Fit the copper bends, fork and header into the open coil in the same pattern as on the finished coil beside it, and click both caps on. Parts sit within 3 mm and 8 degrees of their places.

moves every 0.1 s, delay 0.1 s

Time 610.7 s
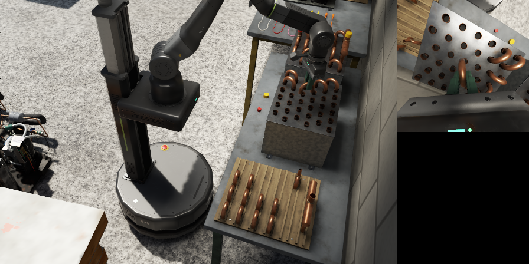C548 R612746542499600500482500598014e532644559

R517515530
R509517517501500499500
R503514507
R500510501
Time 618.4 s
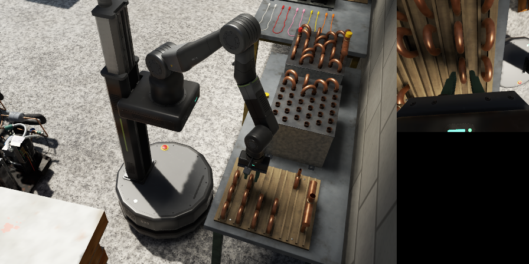C548 R552806468500600500406500534030e532664505

R499504501
hold
hold
R500499501500500500470
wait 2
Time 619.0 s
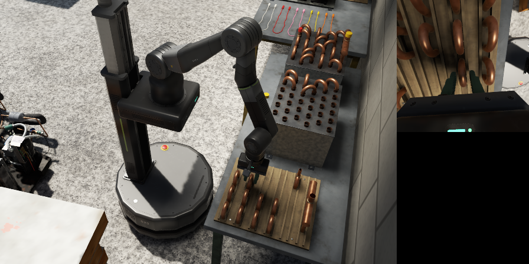C548 R552808468500600500406500534030e534666504

hold
hold
hold
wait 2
R500493501
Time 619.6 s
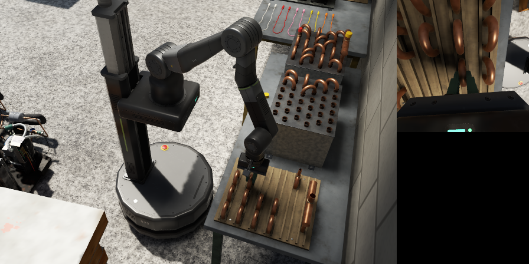C548 R552808468500600500406500534014e534666504

R500485501
R500474501
R501465502
R505456507500504500500
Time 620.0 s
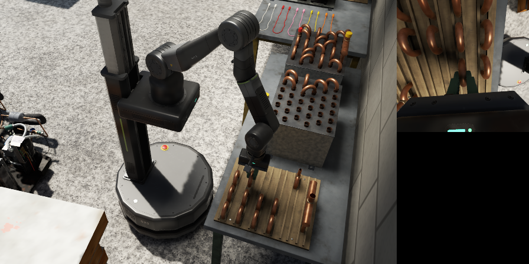C548 R553798468500600500406500534014e529659508

R509450511500508500500
R514449516500511500500
R519452520500514500500
R523456524501516500500
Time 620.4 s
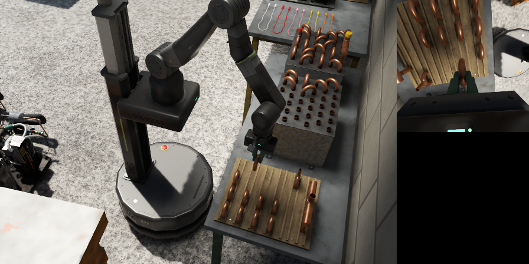C548 R559776474500600500413501549014e522646520

R526460527501516500500
R530464530500516500500
R532468532500516500500
R533473534500516500500
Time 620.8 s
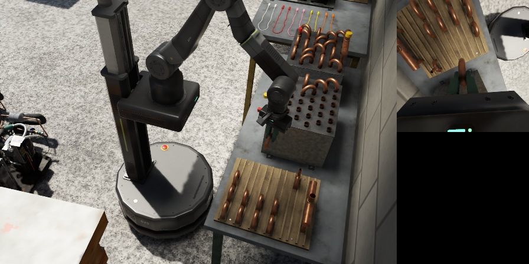C548 R572760487500600500427500569014e519640532

R534476535501516500500
R536479536501516500500
R537482537500516499500
R537486538500516499500
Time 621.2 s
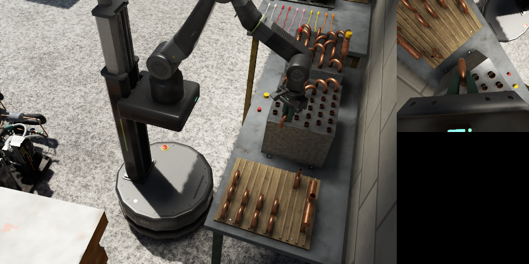C548 R586752501500600500444500583014e521639539

R537488538500516500500
R537491538500515500500
R538493539500515500500
R538495539501516499500
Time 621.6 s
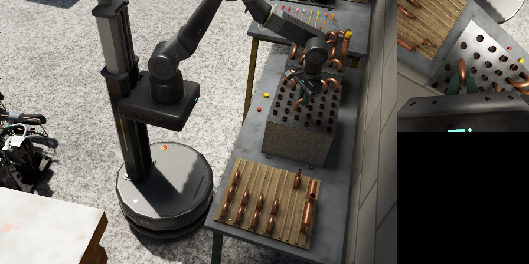C548 R604747520499600499468500595014e529643549

R538499538501515499500
R537503537500509499500
R534507535500503500500
R525511526
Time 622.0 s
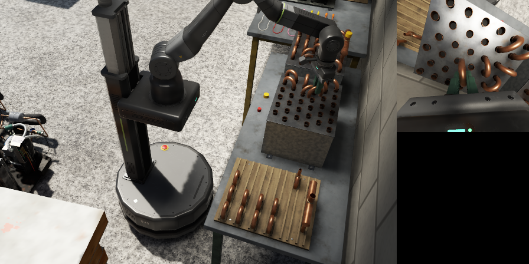C548 R621748537499600500482500598014e539650557

R515514516
R506513507
R501510501
R499504499
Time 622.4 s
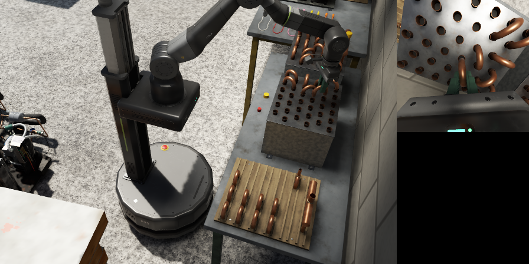C548 R625754542500600500482500598014e544655559

hold
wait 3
R498499499
R498500498
hold
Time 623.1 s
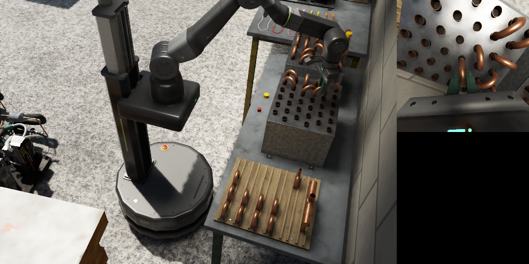C548 R625755541500600500482500598014e544655559

hold
hold
R499503500
R499507500
R499510500
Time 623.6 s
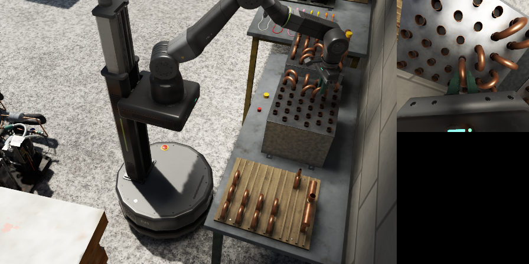C548 R625756541500600500482500598014e545655559

R499510500
R499509500
R499507499
R499504499
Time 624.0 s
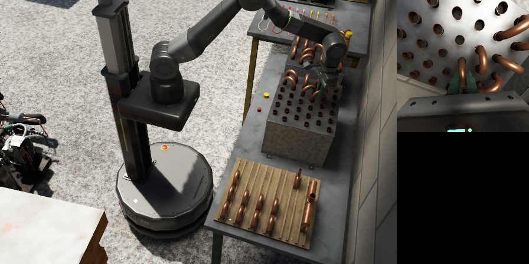C548 R625761541500600500482500598014e546657559

hold
hold
R498501499500500499516
hold
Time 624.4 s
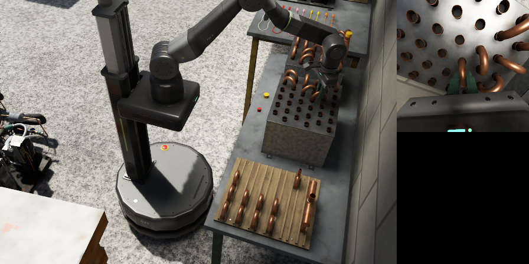C548 R625761541500600500482500598014e546657558

hold
hold
R499499500
hold
hold
